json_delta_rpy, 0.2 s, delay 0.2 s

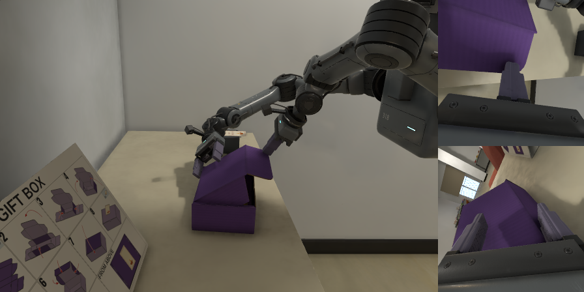R 637 -62 109, 13 95 -27, 63 -29 -72, 84. L 450 -51 166, 39 -38 -84, -15 -93 35, 0. Base. Camera 655 909 510, -5 -94 -33, -100 5 3

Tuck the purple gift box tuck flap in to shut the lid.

{"right": {"grip": 0.88}, "left": {"position": {"x": 13.1, "y": -1.7, "z": -10.2}, "rotation": {"roll": 1.1, "pitch": 6.4, "yaw": -2.7}}}
